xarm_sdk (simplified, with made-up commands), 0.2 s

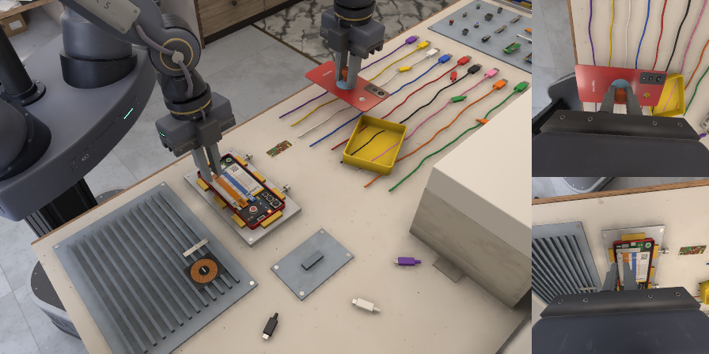R 443 -55 848, 16 -9 -98, 46 89 0, 10. L 592 235 879, 0 0 -100, 89 -46 0, 18. Camera 738 -456 1372, -29 60 -75, 92 39 -5
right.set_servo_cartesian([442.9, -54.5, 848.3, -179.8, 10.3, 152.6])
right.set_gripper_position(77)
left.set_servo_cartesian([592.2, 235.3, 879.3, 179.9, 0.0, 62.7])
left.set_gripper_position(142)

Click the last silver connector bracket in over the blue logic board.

right.set_servo_cartesian([456.4, -104.8, 848.4, -180.1, 6.2, 152.5])
left.set_servo_cartesian([592.6, 235.2, 879.0, 180.0, -0.1, 62.7])
left.set_gripper_position(2)
